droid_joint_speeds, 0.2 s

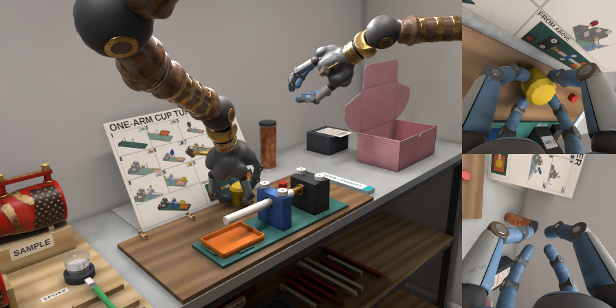R joints 82 57 -117 125 9 -48 91, 680 -240 291, 79 21 -57, 59 -51 63, 34, tips 0 -27 179, 26 0 178, 0 27 179, -26 0 178. L joints 34 63 -120 84 57 -34 -125, 678 15 50, 24 -38 -89, 93 -17 32, 50, tips 0 34 177, 35 0 178, 0 -35 178, -34 -1 177. Torso joints 565. Base. Camera -145 686 515, 74 -59 -32, -63 -77 -5

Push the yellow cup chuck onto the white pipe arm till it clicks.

[0.00, 0.00, 0.00, 0.00, 0.00, 0.00, 0.00, 0.83, 0.000, 0.000, 0.000, 0.000, 0.000, 0.000, 0.000, 0.000, 0.000, 0.000, 0.000, 0.000, 0.00, 0.00, 0.00, 0.00, 0.00, 0.00, 0.00, 0.82, 0.000, 0.005, 0.002, 0.000, 0.000, 0.000, 0.000, 0.000, 0.000, -0.006, 0.003, 0.006, 0.000, 0.000, 0.000, 0.00]
